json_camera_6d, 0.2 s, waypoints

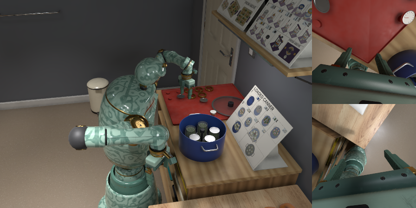R 10 295 1208, 2 84 54, -57 46 -69, 110. L 191 -60 1824, 1 85 53, 54 44 -72, 68. Base. Camera 1100, -1 -84 -54
{"right": {"position": [0.010, 0.295, 1.208], "rotation": [0.823, 0.296, -0.484, -0.567, 0.456, -0.686], "gripper": 0.110}, "left": {"position": [0.191, -0.060, 1.824], "rotation": [0.843, -0.292, 0.451, 0.537, 0.437, -0.721], "gripper": 0.068}, "base": [0.000, 0.000, 0.000]}

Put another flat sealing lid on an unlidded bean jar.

{"right": {"position": [0.010, 0.295, 1.208], "rotation": [0.823, 0.294, -0.486, -0.568, 0.456, -0.685], "gripper": 0.110}, "left": {"position": [0.184, -0.107, 1.934], "rotation": [0.840, -0.298, 0.453, 0.542, 0.453, -0.708], "gripper": 0.068}, "base": [0.000, 0.000, 0.001]}
